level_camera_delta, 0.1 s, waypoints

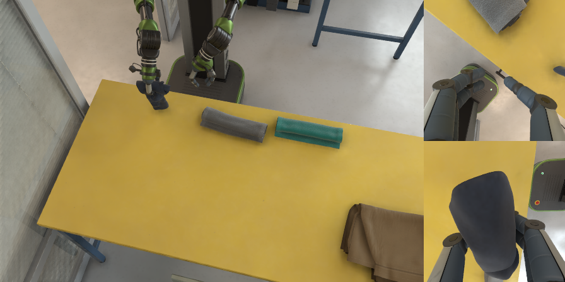R -292 1397 998, -1 100 -6, 19 6 98, 2, tips 0 -9 144, 12 10 146, -12 11 146. L -89 1441 1065, -5 99 -15, -93 -10 -35, 30, tips 0 24 146, 12 -23 147, -12 -23 147. Base. Camera 2328, -3 88 47, 100 3 0

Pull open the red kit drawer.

R482497508500497500499t500502499i500499499m500499500 L500505520486529490500t500499499i500501500m500501499 B499500500
